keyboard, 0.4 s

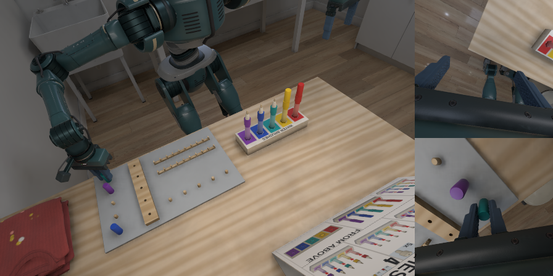R -424 604 398, 0 100 0, -100 0 10, 18. L 374 397 767, 0 100 0, -78 0 -62, 110. Base. Camera 640, -11 75 65, 99 14 0

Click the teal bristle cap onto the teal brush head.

R> r13 x8
